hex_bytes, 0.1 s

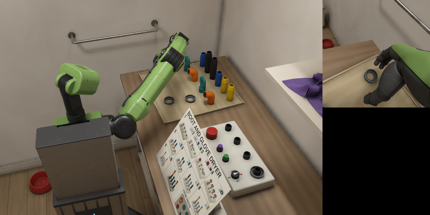R -12 1041 1482, -2 100 -8, -75 4 66, 73, tips 15 3 124, 24 91 125, 6 91 126, -10 40 66. Base. Camera 1187, -1 67 75, 100 2 0

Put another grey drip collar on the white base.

7FF7FA8028008008003B0800800800800800800800800800800800800800800871
